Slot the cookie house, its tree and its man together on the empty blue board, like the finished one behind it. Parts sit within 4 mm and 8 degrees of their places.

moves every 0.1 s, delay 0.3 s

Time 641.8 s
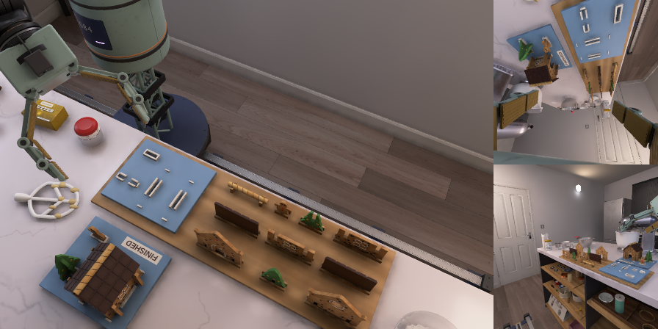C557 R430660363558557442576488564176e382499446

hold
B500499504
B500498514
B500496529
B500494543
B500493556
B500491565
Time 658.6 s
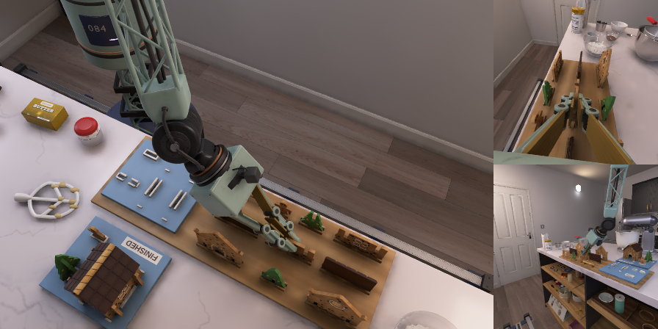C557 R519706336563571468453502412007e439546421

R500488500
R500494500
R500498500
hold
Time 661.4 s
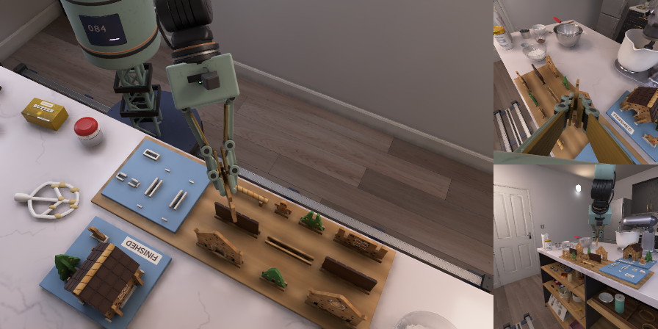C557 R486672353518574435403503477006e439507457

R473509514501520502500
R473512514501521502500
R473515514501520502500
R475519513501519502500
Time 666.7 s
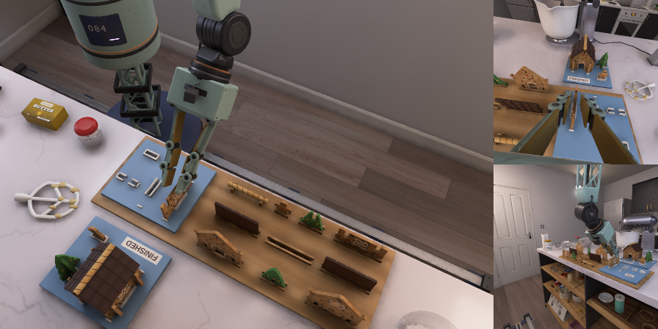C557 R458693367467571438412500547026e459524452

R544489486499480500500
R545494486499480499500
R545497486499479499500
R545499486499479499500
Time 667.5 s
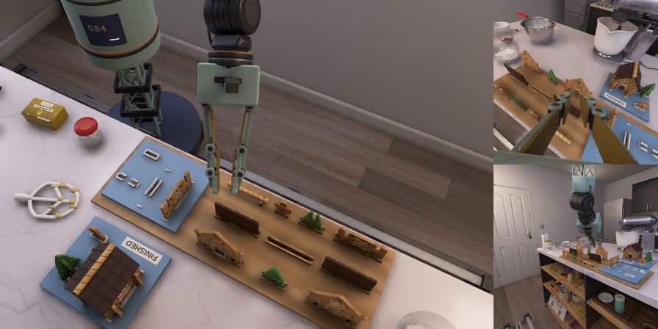C557 R489682358497571429400499503026e457517458

R545504487500478498500
R545504487500478498500
R543504488499479498500
R540503487499480498500
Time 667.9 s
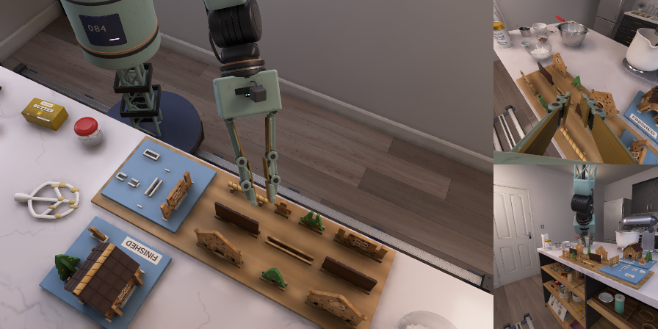C557 R507683352517571431403499475026e457519455

R538504489500482497500
R535504490500483497500
R532504491500484498500
R529505491500485498500
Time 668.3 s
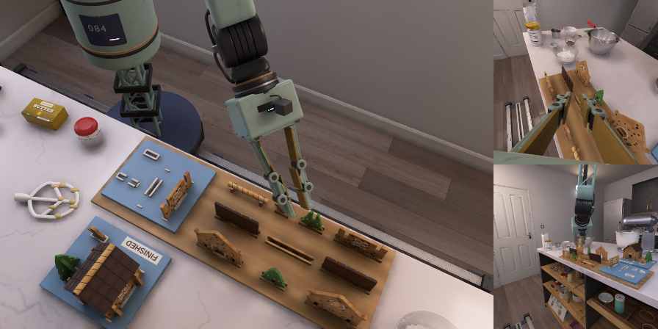C557 R524685347535570438414499450026e457524449

R528505492500486498500
R527505492499486498500
R528506493499486498500
R528507493500487498500
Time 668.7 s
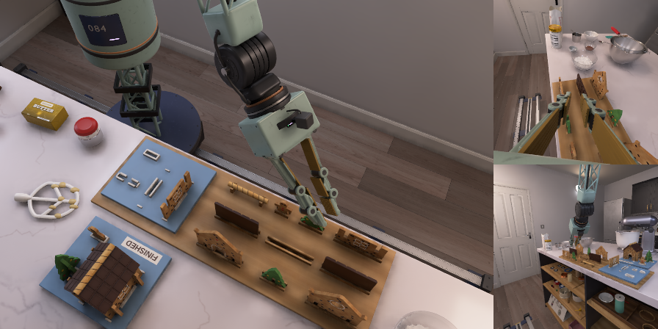C557 R538686343548570447426500433026e457530444

R527508493500487499500
R527510493500487499500
R526513492500487498500
R518515495500491498500
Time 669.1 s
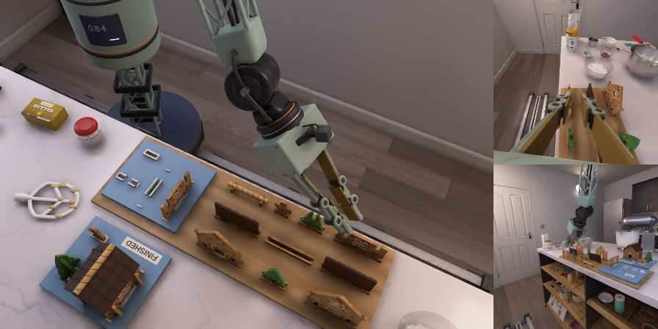C557 R549688340557569456439500421026e458537439

R508515497500495499500
R503509500
hold
R500502500500500499500
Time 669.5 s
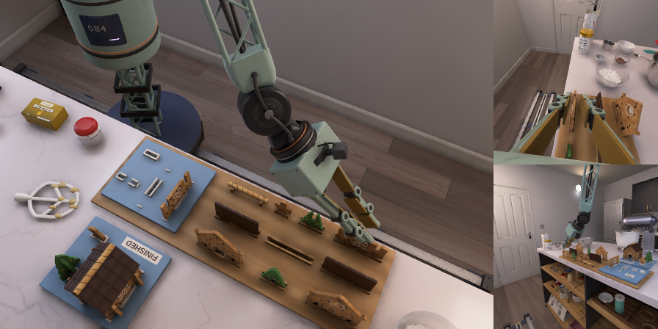C557 R558693337563569465451500413026e460546433

hold
R500501500
hold
hold
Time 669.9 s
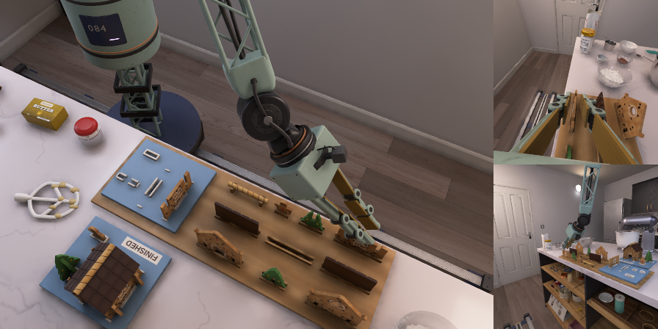C557 R559694337564568465452500412026e460548431

hold
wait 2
R500508500
R500516500
R500524500
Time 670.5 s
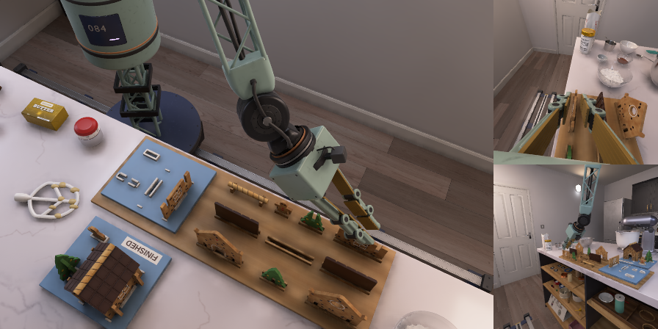C557 R559695337564568465452500412026e460548431

R499523500
R499519500
R499515500
R500507500
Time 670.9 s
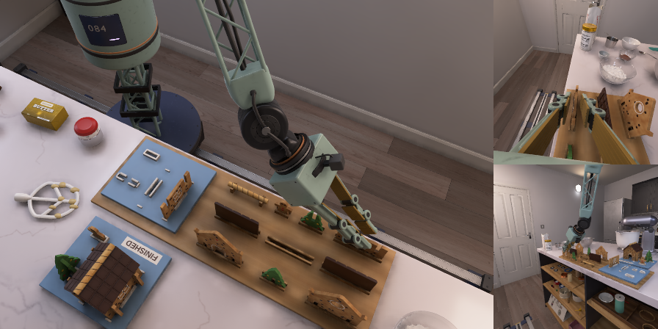C557 R559702337564568465452500412026e461552430

hold
hold
R500500501500500500482
hold
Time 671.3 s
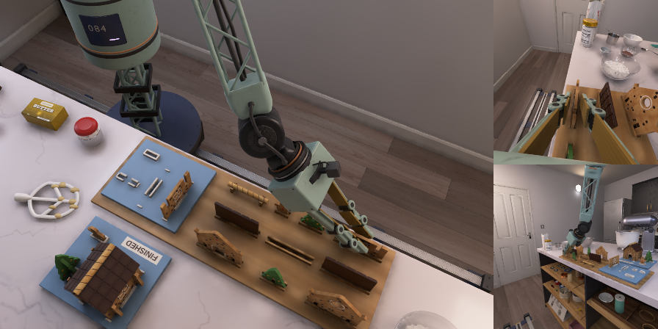C557 R558706337564568465452500412026e462557428

R500500500
hold
hold
hold
hold
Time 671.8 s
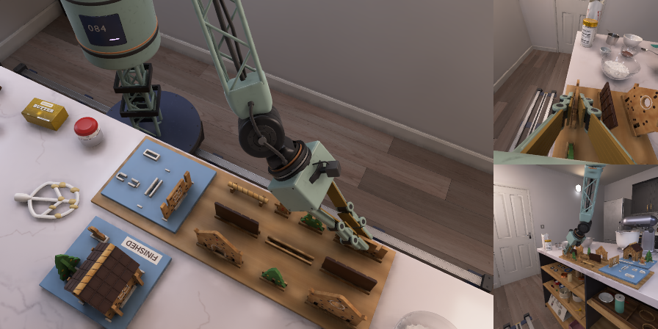C557 R558706337564568465452500412007e463556428

hold
R500494500
R500487500
R500480500
R500479500
R500483500
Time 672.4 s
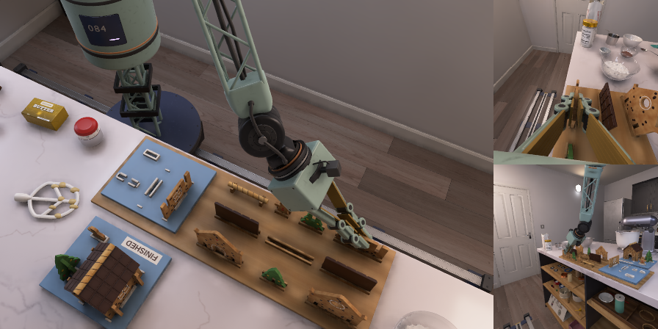C557 R558705337564568465452500412006e462556428

R500488500
hold
R500497500
hold
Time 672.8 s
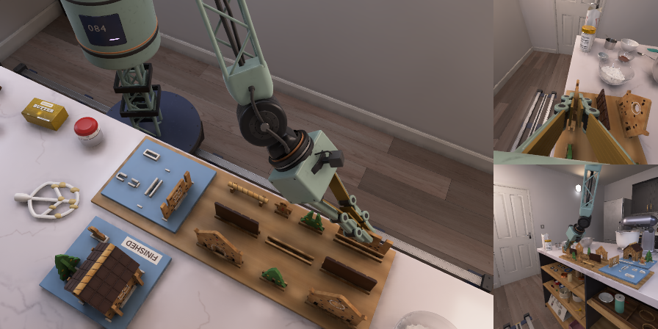C557 R558698337564568465452500412006e461551430

hold
R499489500
R496478501500502500500
R485465505500506500500
R475463509501510500500
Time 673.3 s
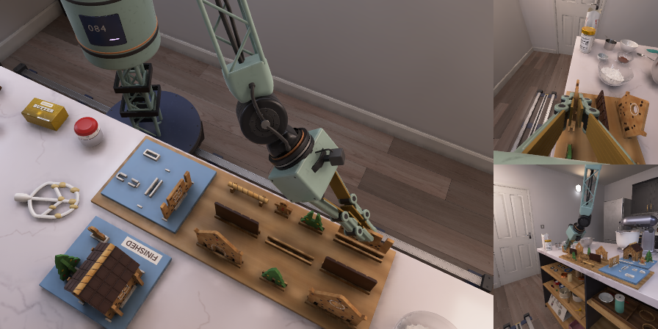C557 R558696337564568465452500412006e460549431

R469468511501512501500
R468478511501512501500
R468486511501512501500
R468489510501512501500
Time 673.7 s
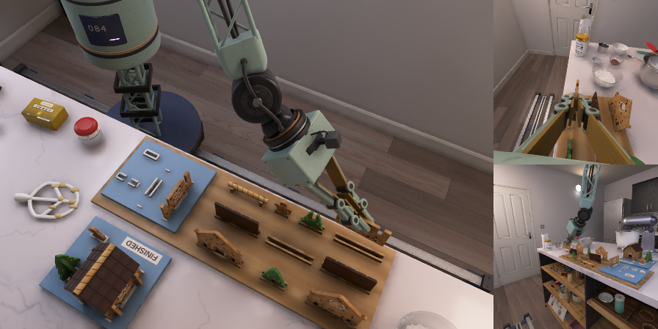C557 R553684339562568460446501416006e457538437

R469491510501512501500
R470494510501512502500
R469495510501513502500
R467495511501513501500
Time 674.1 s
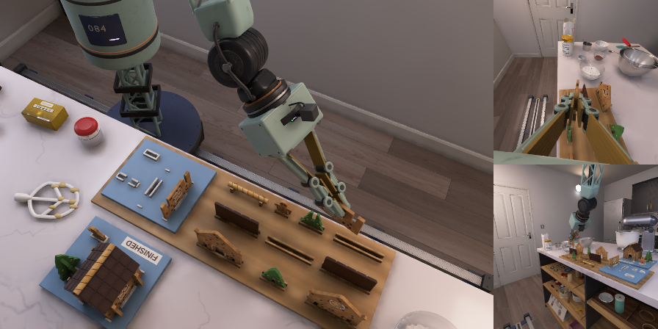C557 R539676343555568451432501427006e452526444

R465497510501514501500
R462498511501515502500
R460498513501516502500
R456499514501517502500
